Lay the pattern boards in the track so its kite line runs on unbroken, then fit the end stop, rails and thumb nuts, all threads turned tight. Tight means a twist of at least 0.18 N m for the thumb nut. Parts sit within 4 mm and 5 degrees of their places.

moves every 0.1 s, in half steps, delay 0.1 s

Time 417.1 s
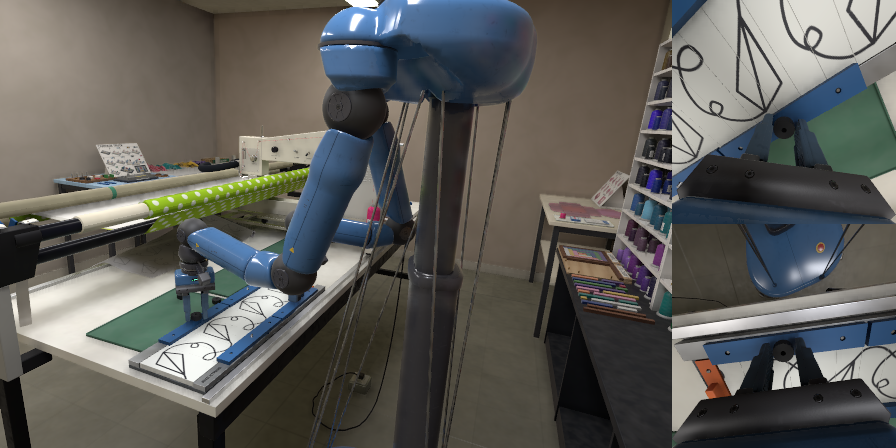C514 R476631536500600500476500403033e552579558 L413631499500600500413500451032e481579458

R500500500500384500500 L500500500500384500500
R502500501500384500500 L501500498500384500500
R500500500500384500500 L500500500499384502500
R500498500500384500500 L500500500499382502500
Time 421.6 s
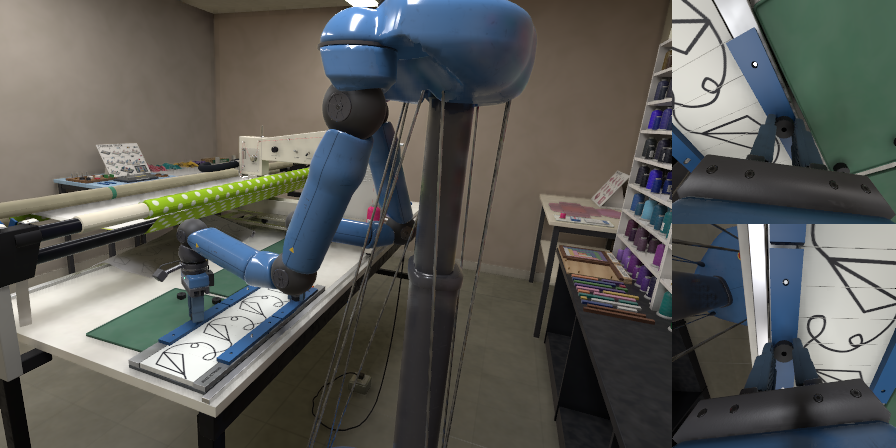C514 R476631536500600500407500538026e553578557 L413631499500600500464500593025e481579458

R500498500501608498500 L501498498500608500500
R500498500501600498510 L501498498500602500510
R501498498500560500507 L500498500500562500508
hold
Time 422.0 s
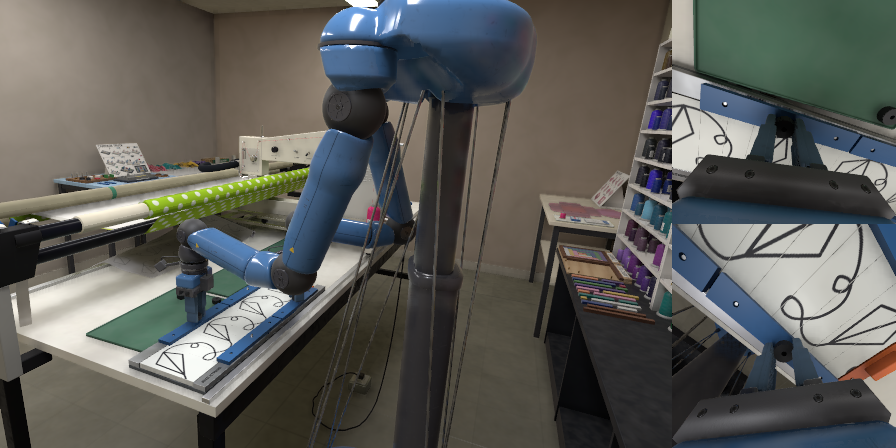C514 R476631536500600500449500586026e553579558 L413631499500600500529500596025e481579458

R501498498501500498500 L500498500500498500500
R500500500501488498500 L500498500500486500500
R500500500500446500500 L501498498500446500500
R502500501500404500500 L501498498500404500500
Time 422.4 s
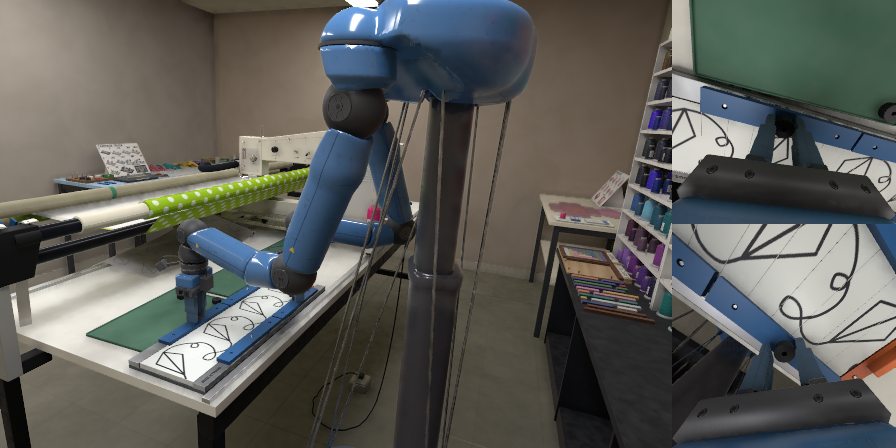C514 R475631536500600500444500583033e552579558 L413631499500600500522500598033e481579458

R502500501500388500500 L500500500500388500500
R500500500500384500500 L500500500500384500500
R500500500500384500500 L500500500500384500500
R500500500500384500500 L500500500500384500500
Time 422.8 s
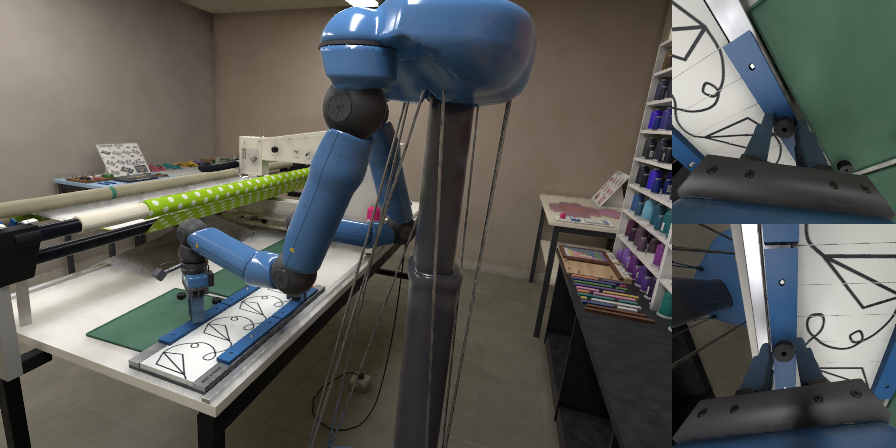C514 R476631536500600500401500512033e553579558 L413631499500600500440500580033e481579458

R500498500501384498500 L500500500500384500500
R500498500501382498500 L502500501500384500500
R500500500500382500500 L502498501500384500500
R500500500500384500500 L500498500500384500500
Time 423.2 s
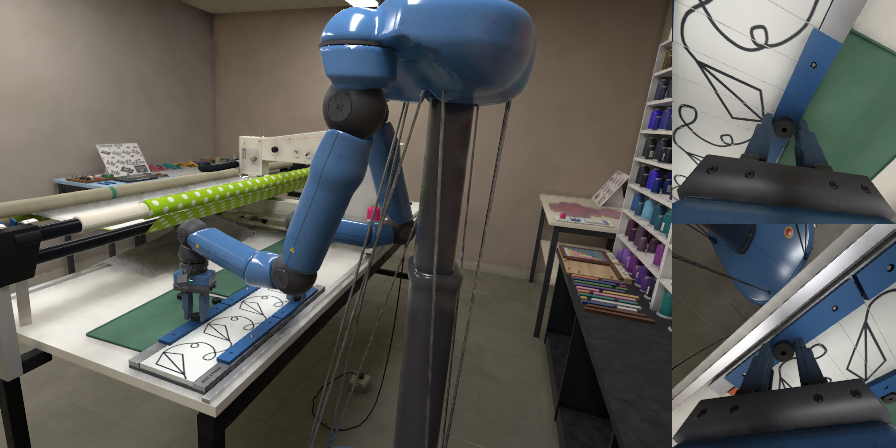C514 R476631536500600501429500430033e552579558 L413631499500600500400500504033e482579458

R500500500500384500500 L500500500500384500500
R500500500500384500500 L500500500500384500500
R500500500500384500500 L500500500500382500500
R500498500501384498500 L500500500500382500500
